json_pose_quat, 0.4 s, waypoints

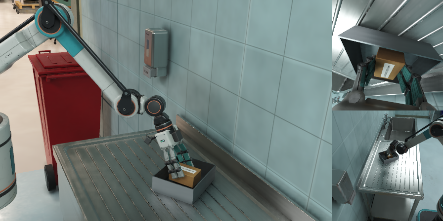R 693 -481 62, 27 -40 -88, 82 57 -1, 66. Camera 86 -1537 760, 42 83 -36, 90 -44 4
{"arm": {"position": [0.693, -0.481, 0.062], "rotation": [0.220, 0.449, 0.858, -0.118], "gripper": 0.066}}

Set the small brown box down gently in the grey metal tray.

{"arm": {"position": [0.693, -0.482, 0.048], "gripper": 0.058}}
